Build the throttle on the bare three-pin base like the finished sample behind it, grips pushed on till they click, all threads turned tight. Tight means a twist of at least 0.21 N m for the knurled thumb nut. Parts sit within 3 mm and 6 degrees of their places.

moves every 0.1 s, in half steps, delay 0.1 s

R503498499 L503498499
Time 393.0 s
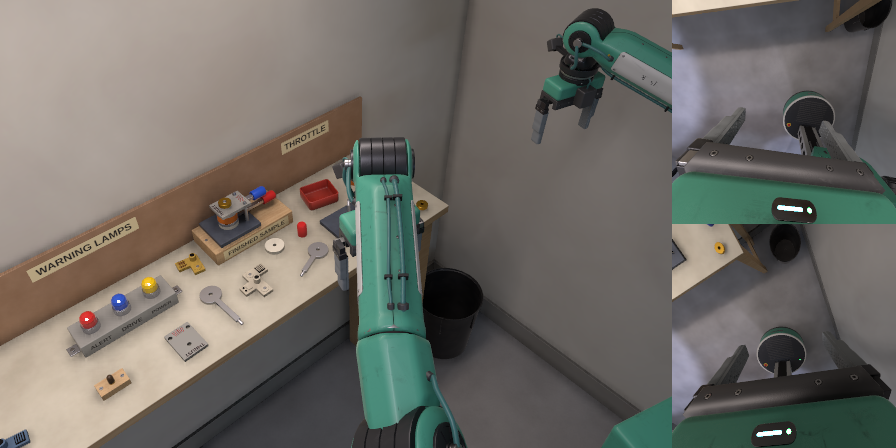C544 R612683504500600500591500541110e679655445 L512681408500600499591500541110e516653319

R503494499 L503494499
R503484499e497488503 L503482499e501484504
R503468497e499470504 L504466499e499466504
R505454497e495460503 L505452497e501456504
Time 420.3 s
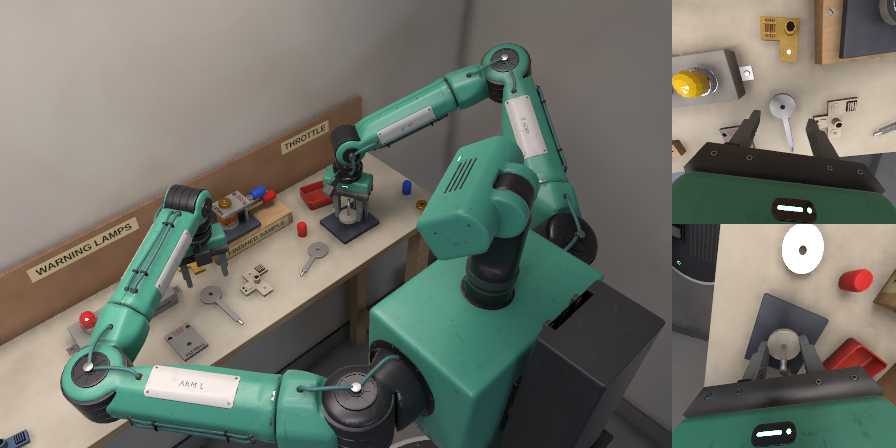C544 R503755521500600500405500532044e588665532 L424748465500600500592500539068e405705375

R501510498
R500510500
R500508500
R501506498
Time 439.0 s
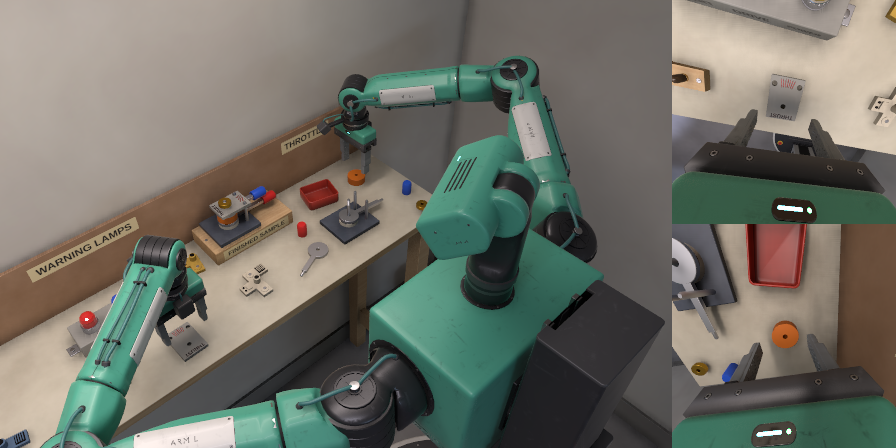C544 R508748564500600500435500576067e595674536 L418748431500600500573499568076e405706339

hold
hold
R506500502 L506498502
hold
hold
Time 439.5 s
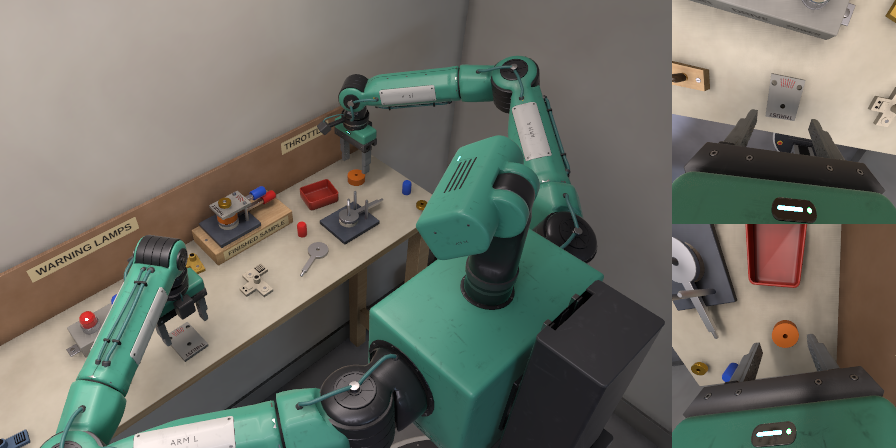C544 R509748564500600500435500576067e595674536 L419748431500600500573499568076e405706340

hold
R502504501500498500500
R502514501
R502530501
R501542503
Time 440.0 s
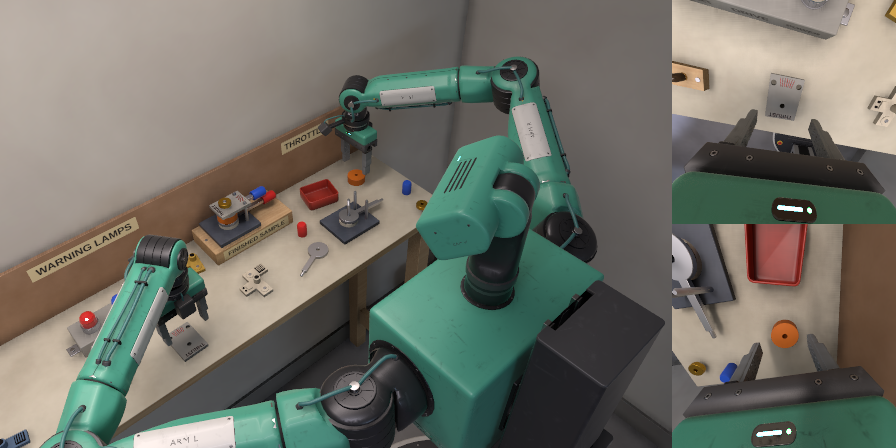C544 R509750565500600500434500575067e595675536 L419748431500600500573499568076e405706340

R502544501501500503500
R502536501
R503522499 L503498499
R503512499
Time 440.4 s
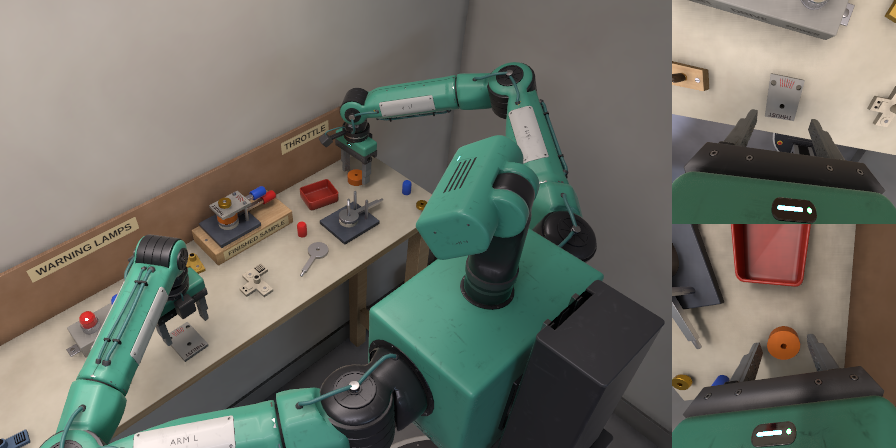C544 R509759565500600500434499575067e595679538 L419748432500600500573499568076e405706340

hold
hold
R503498499500500500460
R503498499500500500460
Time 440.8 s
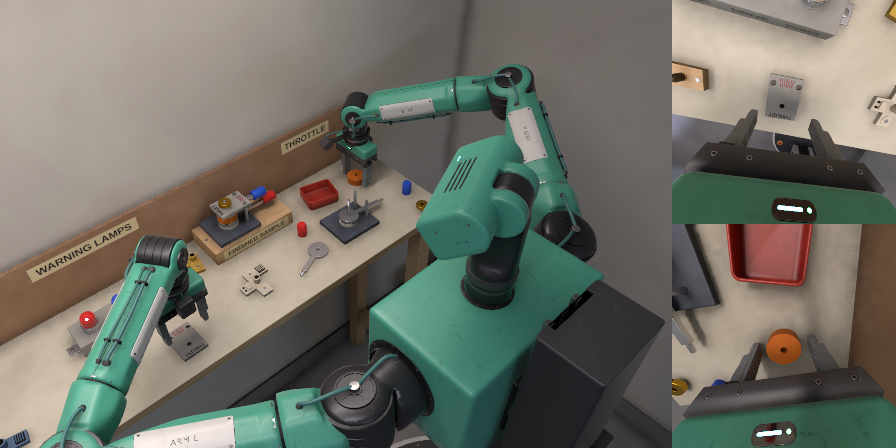C544 R509761565500600500434499575067e595679538 L419748432500600500573499568076e405706340

R503498499500500500460
R501498498500500500460
R501498498500500500490
R501498498500500500490
R502498501500500500490
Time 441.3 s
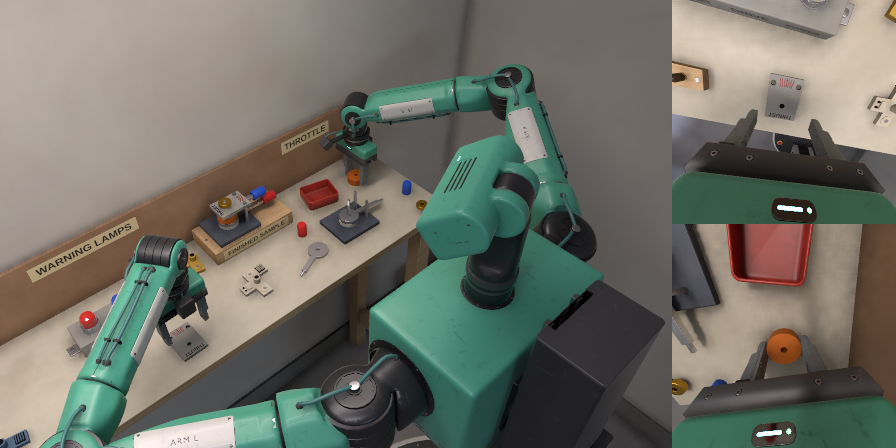C544 R509761565500600500434500575046e595679538 L419748432500600500573499568076e405706340

hold
hold
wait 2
R501488498
R503478499
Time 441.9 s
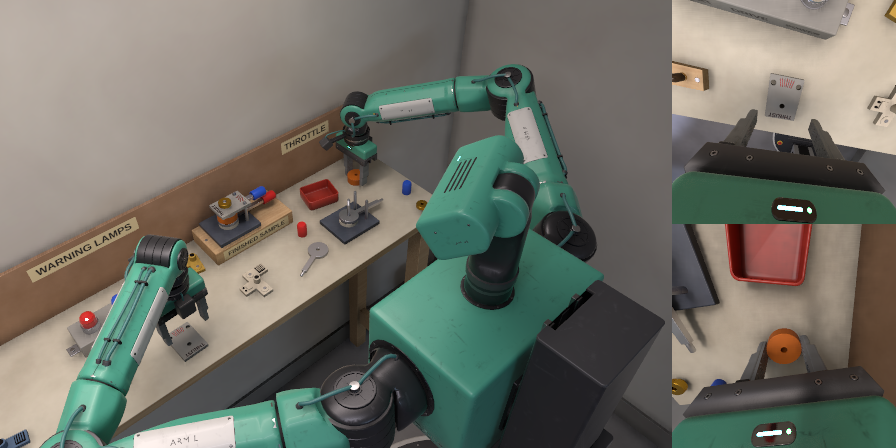C544 R509761565500600500434500575046e595680538 L419748432500600500573499568076e405706340

R503458499
R501440496500496500500
R499418489500484500500
R498406474500472500500e504458487
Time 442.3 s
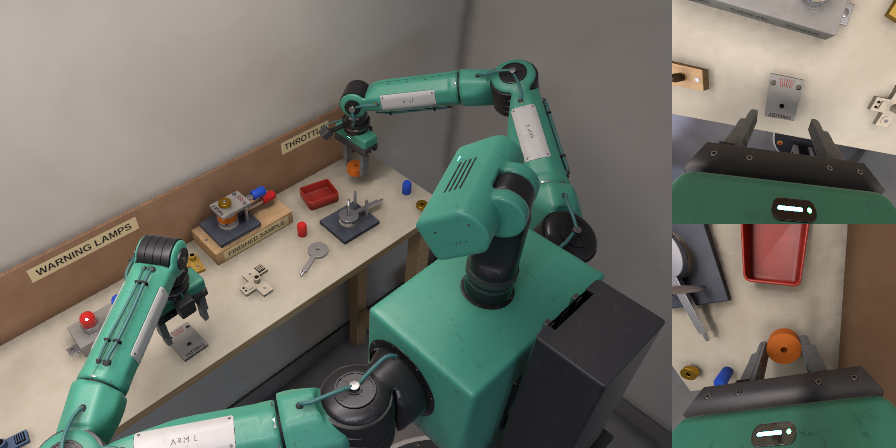C544 R509751565500600500432500574046e596676537 L419748432500600500573499568076e405706340

R493412439500466500500
R488428403500466500500
R486444385500470500500
R486456379498474499500
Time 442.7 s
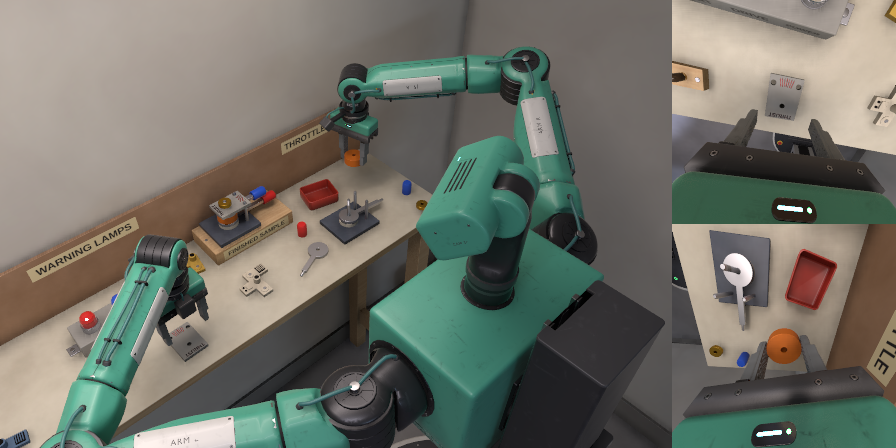C544 R507733550499600501416499555046e598667534 L419748432500600500573499568076e405706340

R483472376498470499500
R483490380500466500500
R490518412500474500500
R495538452498488499500e478506501
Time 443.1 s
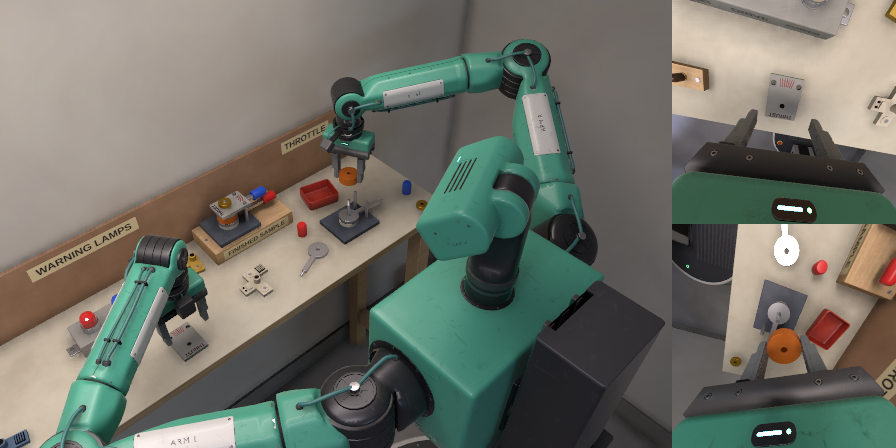C544 R503729524499600501406499535046e596662532 L419748431500600500573499568076e405706340

R500540481
R502526494
R503512499
hold
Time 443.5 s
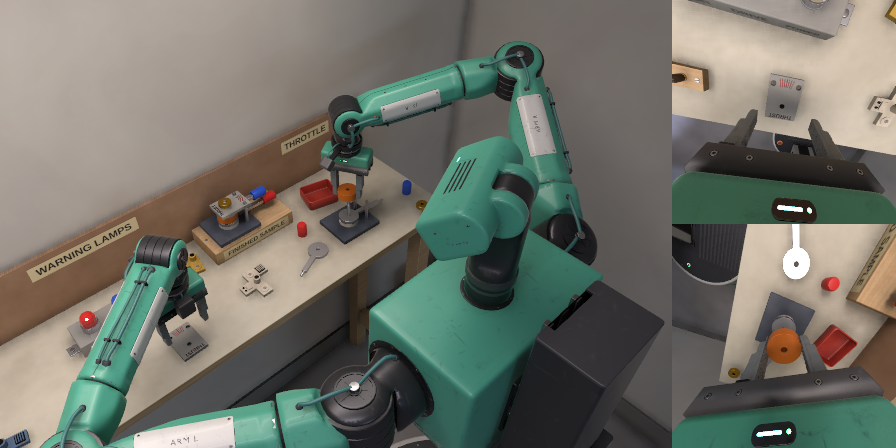C544 R502736521500600500405500532046e593663532 L419748432500600500573499568076e405706340

hold
hold
R503502503499500497500
R506504506497500497500
R505506504
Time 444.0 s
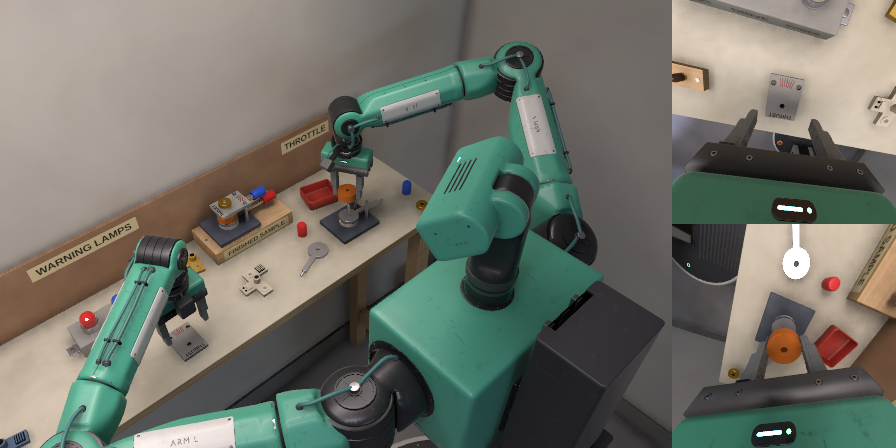C544 R502737521501600500405501532046e593664532 L419748432500600500573499568076e405706340

R504504501
hold
R503500499
hold
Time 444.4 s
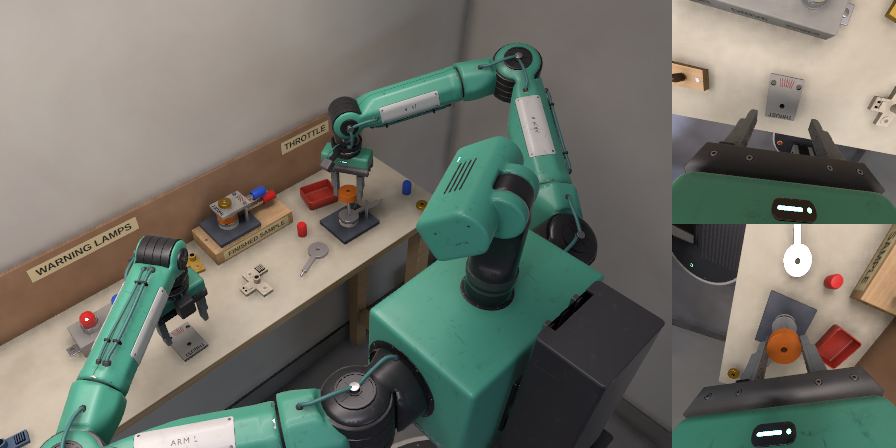C544 R503738522501600499405502532046e593665533 L419748432500600500573499568076e405706340

hold
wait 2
R503502499
R503506499
R503508499
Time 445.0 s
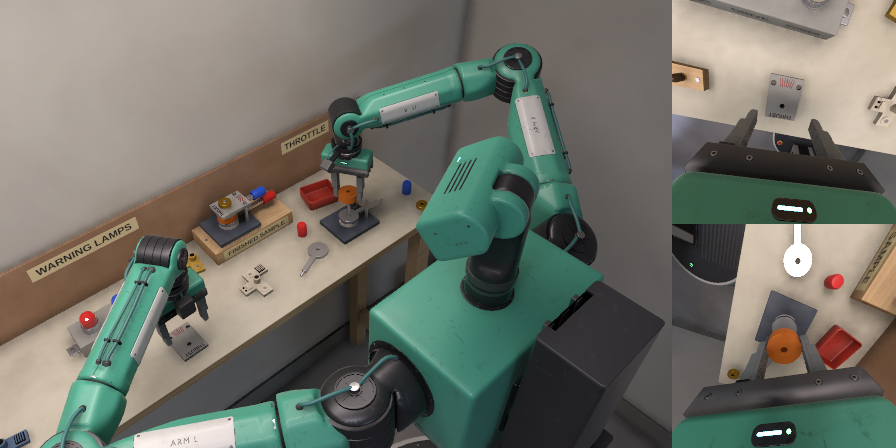C544 R503738521501600499405502532046e593665533 L419748432500600500573499568076e405706340

R502508501
R502508501
R502508501
R502510501500500500500
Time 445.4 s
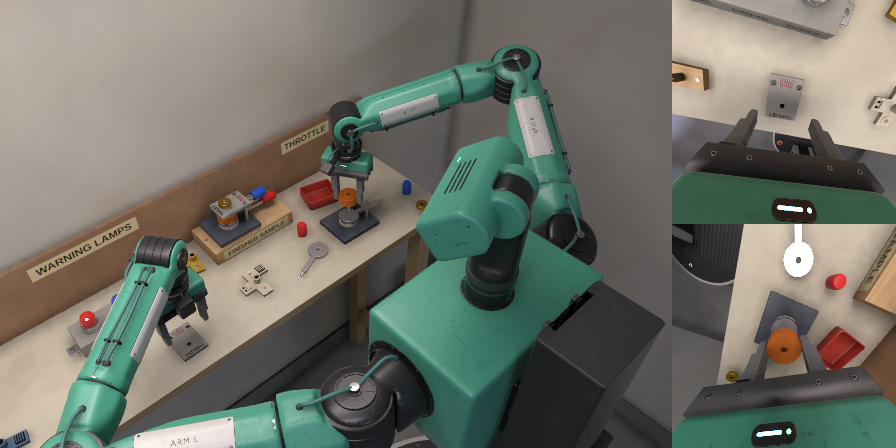C544 R503741521501600498405502532046e592666533 L419748431500600500573499568076e405706340

R502510501
R502510501
R501510503
R501510503
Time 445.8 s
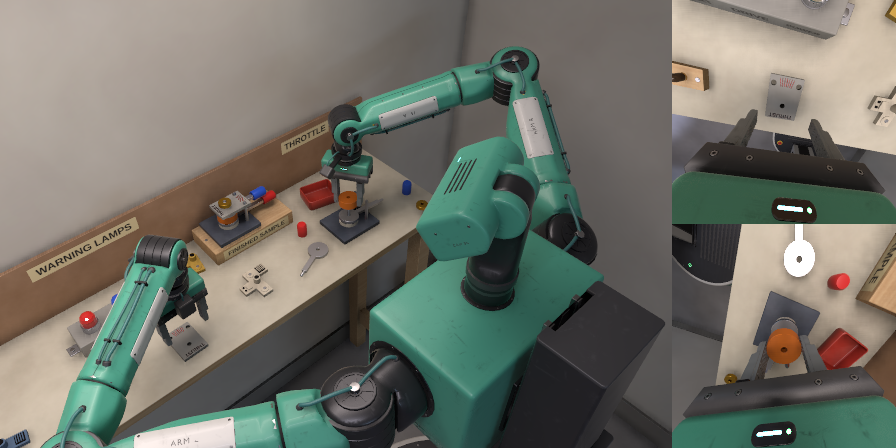C544 R503743521502600498405502532046e592667534 L419748431500600500573499568076e405706340

R501508503
R502508501502500501500
R502508501503500503500
R502508501
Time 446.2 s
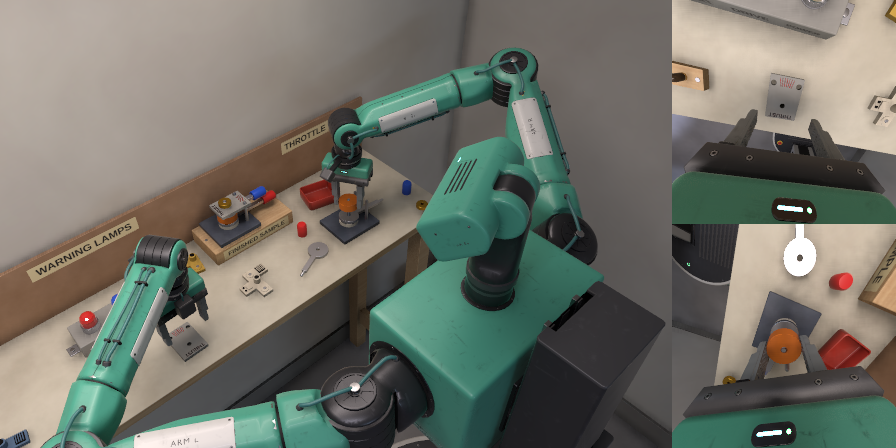C544 R503745521501600499405502532046e592668534 L419748431500600500573499568076e405706340

R502508501
R504508501502500501500
R504508501
R502510501502500501500
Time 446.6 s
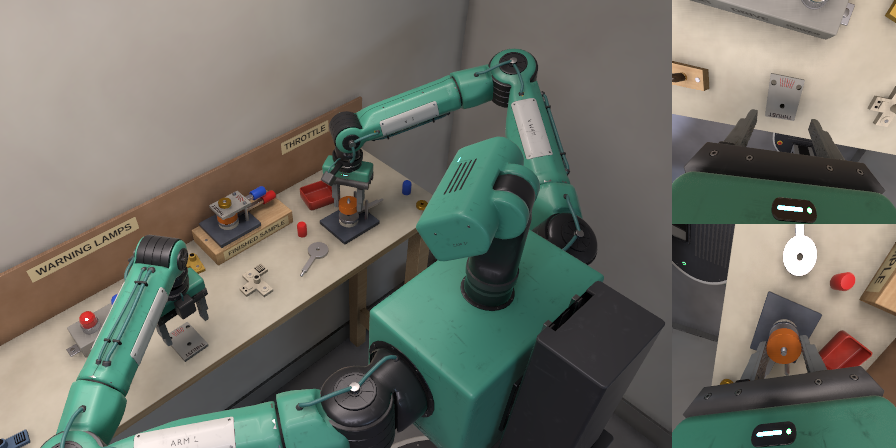C544 R503747521500600500405500532046e592668534 L419748431500600500573499568076e405706340

R502512501
R502510501
R502510501
R502510501
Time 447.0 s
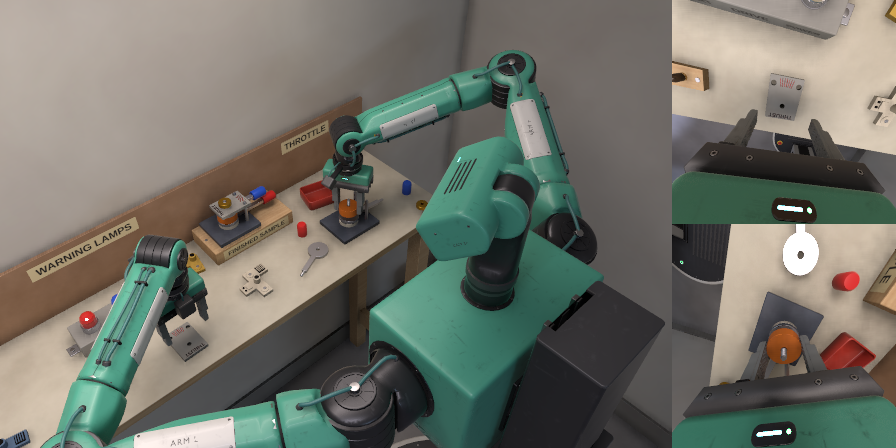C544 R503749521500600500405500532046e592669534 L419748432500600500573499568076e405706340

R504510501
R504510501
R502510501
R502510501
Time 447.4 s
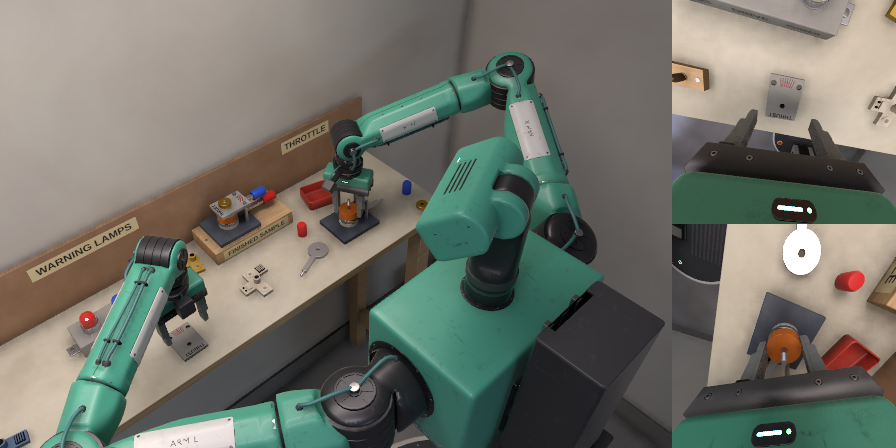C544 R503752521500600500405500532046e591671535 L419748431500600500573499568076e405706340

hold
hold
hold
R502500501500500500517
R502498501
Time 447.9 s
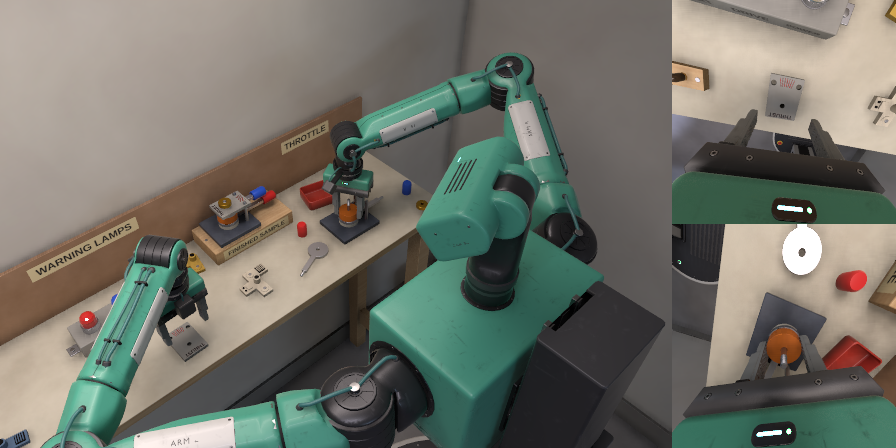C544 R503753521500600500405500532046e591671535 L419748431500600500573499568076e405706340

hold
R503496499
R503486497
R503474497
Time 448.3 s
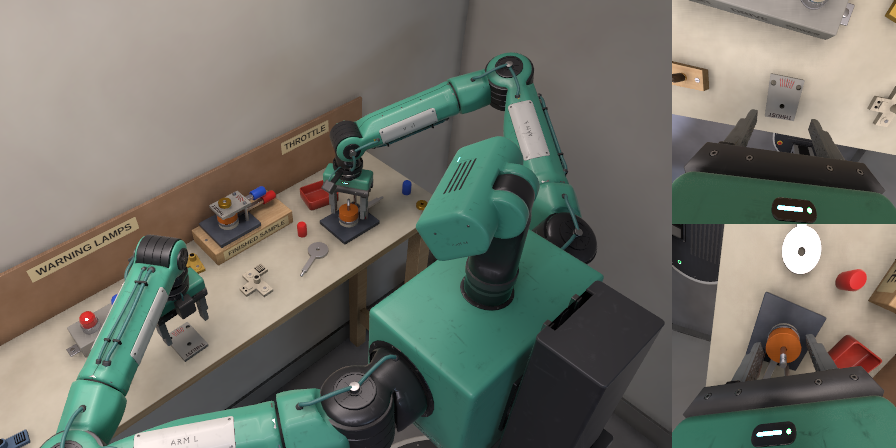C544 R503752522500600500405500532063e591671535 L419748432500600500573499568076e405706340

R503454499e503476492
R501434498500498500500
R498414493500490500500
R489412482500480500500
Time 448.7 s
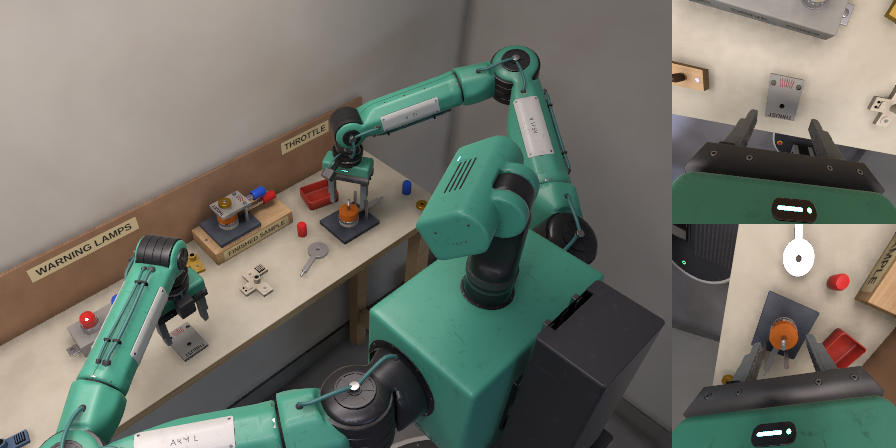C544 R503741521500600500405500531063e593666534 L419748432500600500573499568076e405706340

R462444449500476500500
R435486419500474500504
R425526409501474498500e398498483
R433550416500476500500e403510482
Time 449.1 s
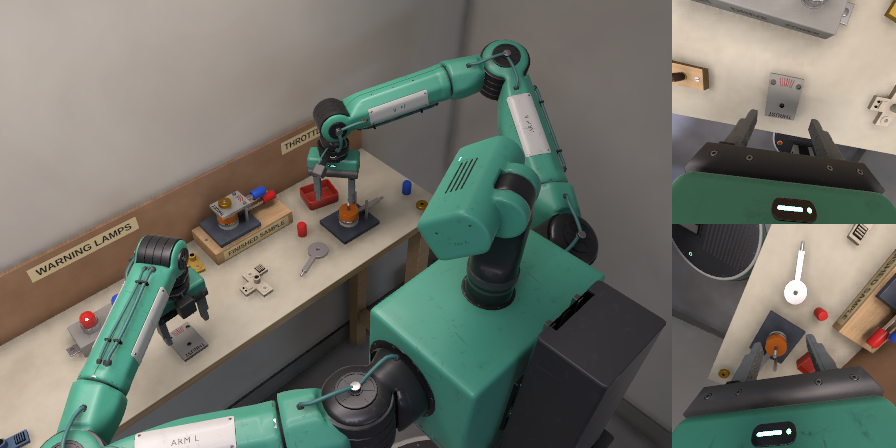C544 R493732509500600500401500513063e584661531 L419748432500600500573500568076e405706340

R458562442500484500500
R482562471
R497550491
R501532498
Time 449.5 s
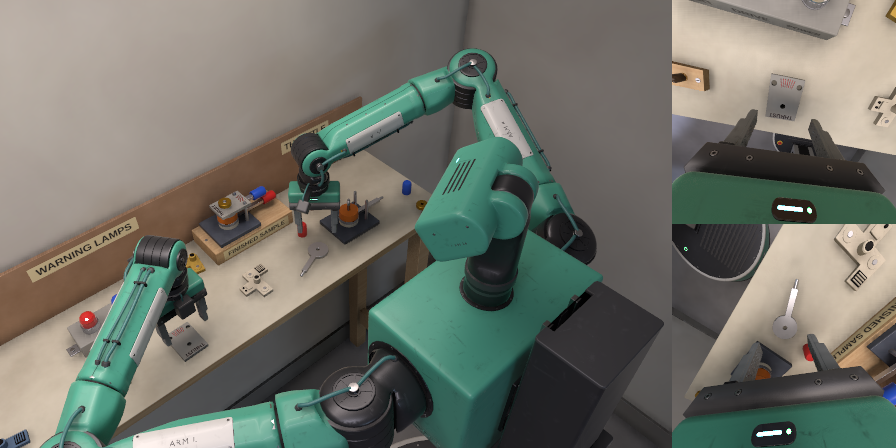C544 R484745499501600501400501503067e569665528 L419748431500600500573499568076e405706340

R503512499499500502500
R503502499
hold
hold
hold
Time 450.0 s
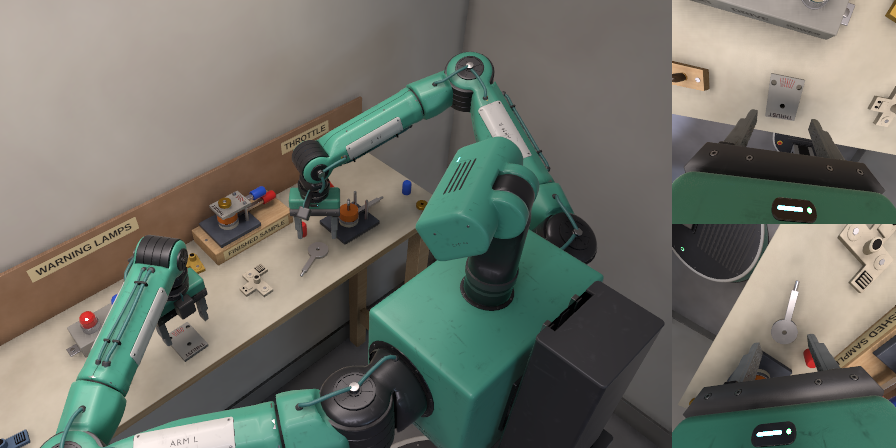C544 R484748498500600500400500503067e568667529 L419748431500600500573499568076e405706340

hold
hold
R504498501
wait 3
R502506501
R502516501500502500500
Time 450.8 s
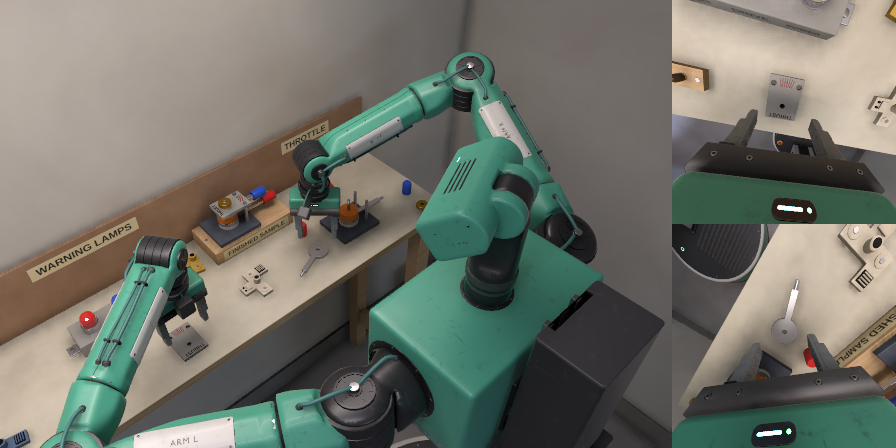C544 R484748499500600500400500503067e568667529 L419748431500600500573499568076e405706340

R502532501500504500500
R502544501
R503546499500502500500
R503540499
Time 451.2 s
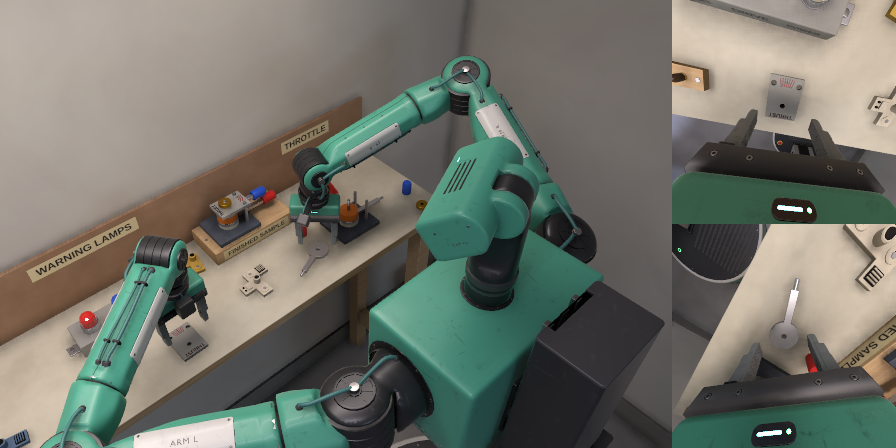C544 R484755499500600500400500505067e566670529 L419748431500600500573499568076e405706340

R502526501
R502514501
R503504499
hold
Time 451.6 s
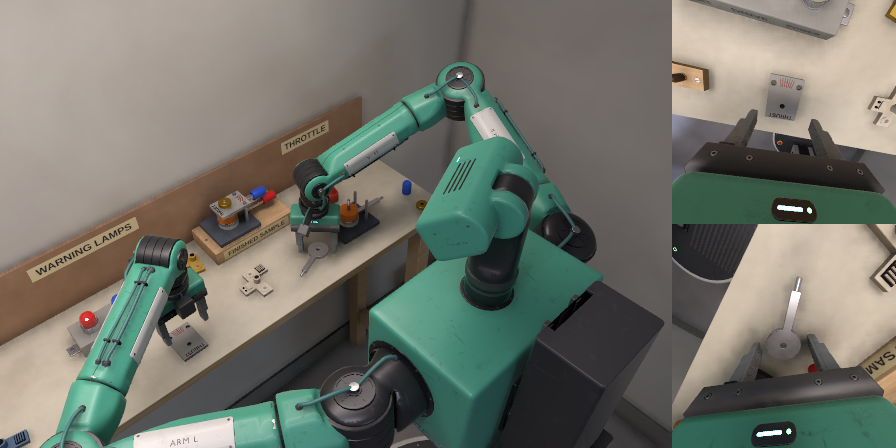C544 R484761499500600500400500506067e565673530 L419748432500600500573499568076e405706340

hold
R503498499499500502460
R503498499500500500460
R504498501500500500460
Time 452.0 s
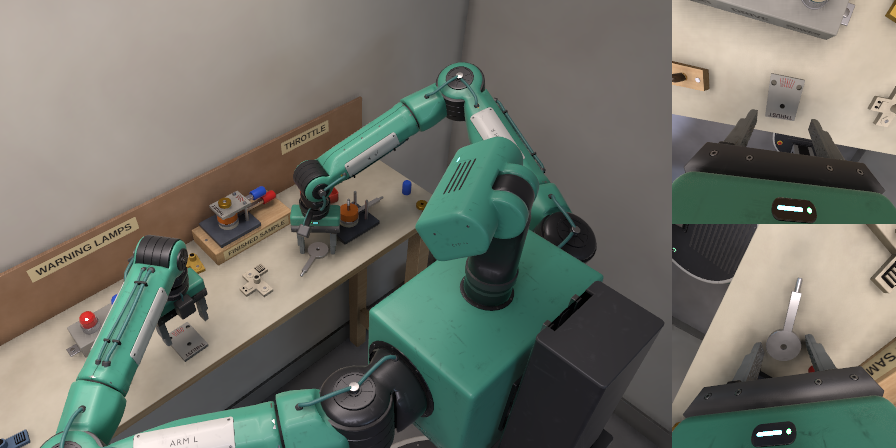C544 R484762499500600500400500506051e565673530 L419748431500600500573499568076e405706340

R502498501500500500460
R503498499500500500490
R503498499500500500490
R502498501500500500490
hold
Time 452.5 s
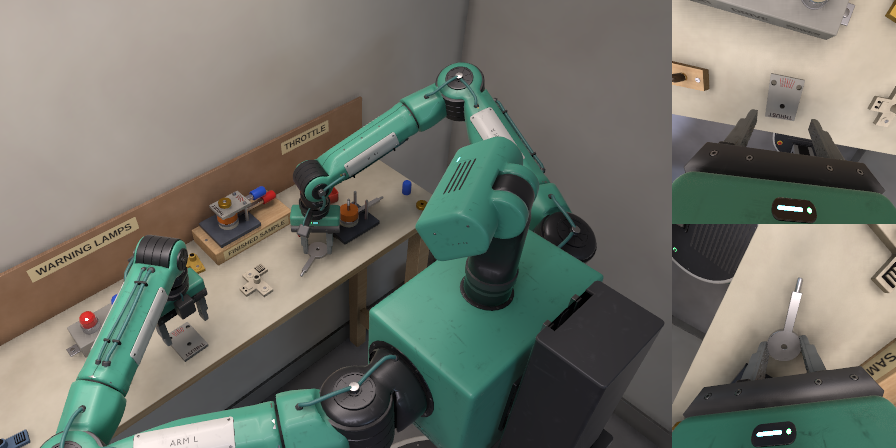C544 R484762499500600500400500506045e565674530 L419748431500600500573499568076e405706340

hold
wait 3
R503490499
R503478499
R503458499
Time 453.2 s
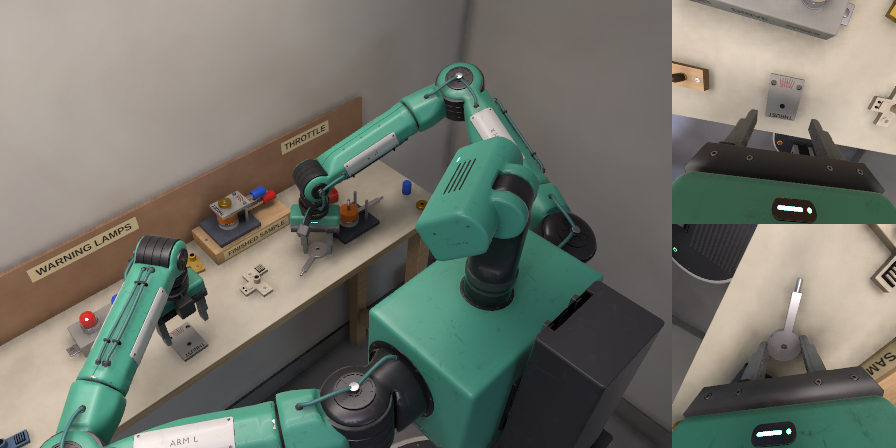C544 R484761499501600500400501506045e565673530 L419748432500600500573499568076e405706340

R504442501500494500500
R504430501500464500500e512474496
R502428501500432500500e511480498
R504434501500412500500e513490500
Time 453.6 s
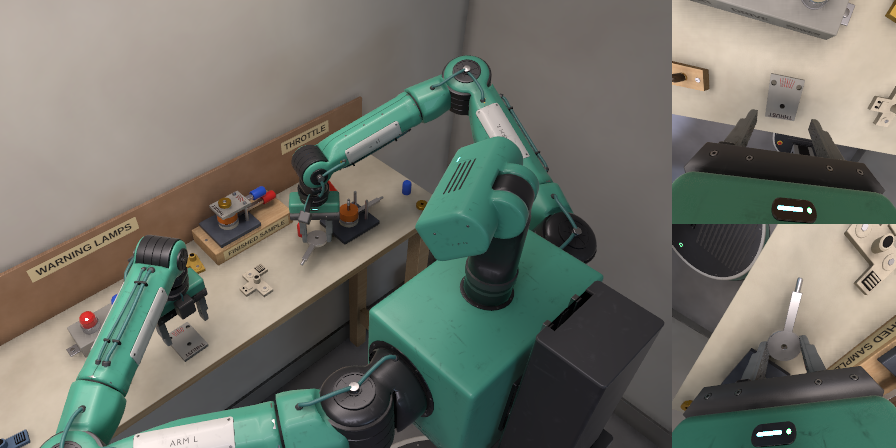C544 R484750499500600500400500494045e567668529 L419748431500600500573499568076e405706340

R507444504500404500500
R513454513500402500500
R518462521498402499500
R527470532498402499500
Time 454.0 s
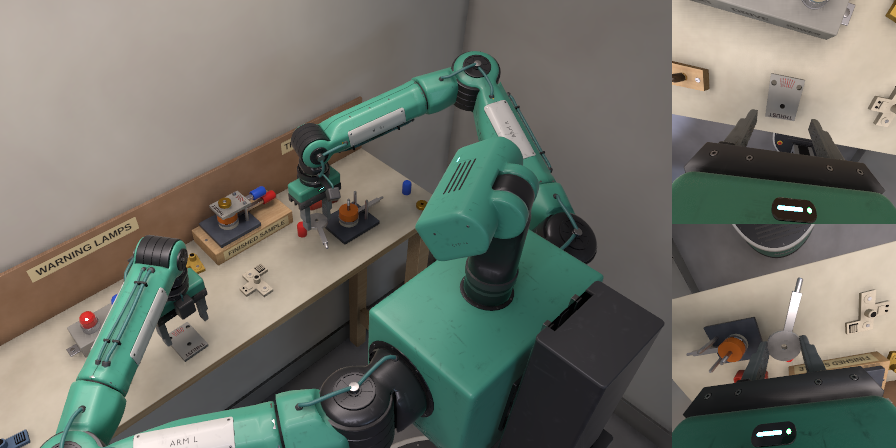C544 R485737500500600501427501432045e571667530 L419748431500600500573499568076e405706340

R535476541499402502500e543516517
R543482553499400502500e553518518
R551488562500400500500e559522518
R557496568500402500500
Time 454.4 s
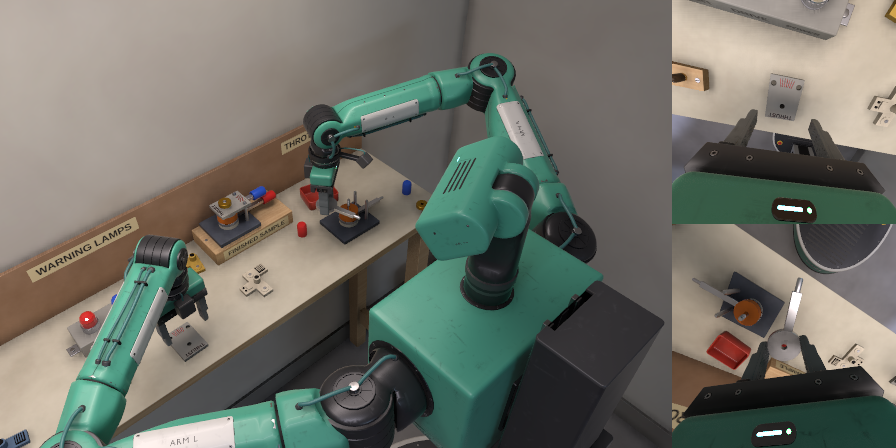C544 R492732509500600500492500400045e581671534 L419748432500600500573499568076e405706340

R557498570500402500500
R550504563500400500500
R540508549501404498500
R528514530501424498500e521518505
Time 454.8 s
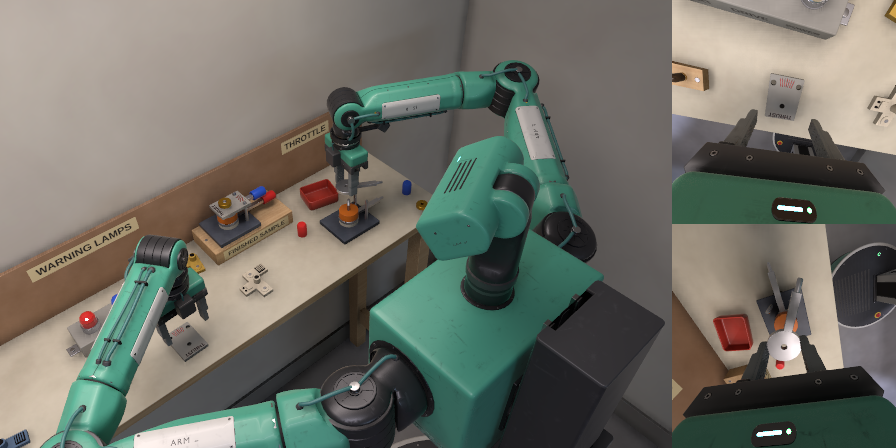C544 R503732524499600500561500421045e595678537 L419748432500600500573499568076e405706340

R516520516500450500500e509514503
R508518507500474500500e501512503
R504514501e497508501
hold
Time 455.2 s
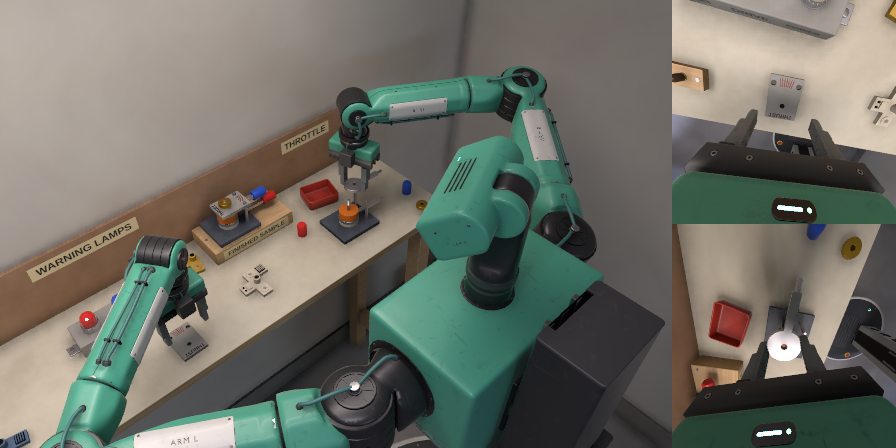C544 R507736529500600500587500452045e599681538 L419748432500600500573499568076e405706340

R501500498
hold
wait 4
R501498496
hold
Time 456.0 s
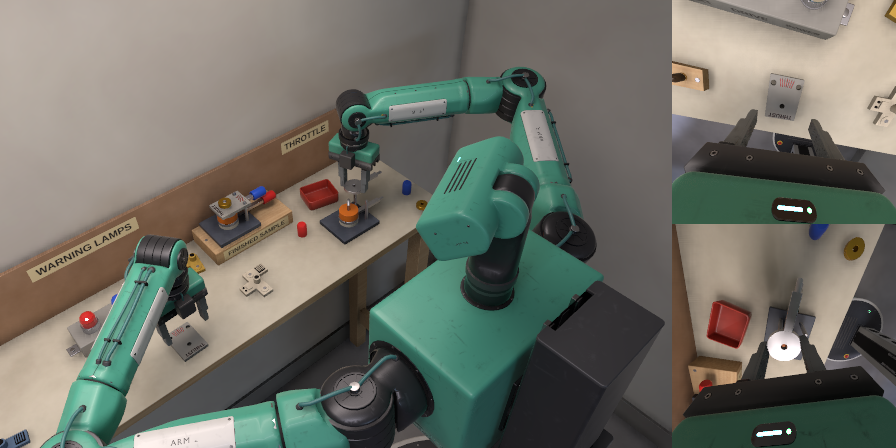C544 R507737529500600500588500452045e599681538 L419748432500600500573499568076e405706340

hold
hold
R498500493
R495500484499500497500
R488502473495500496500
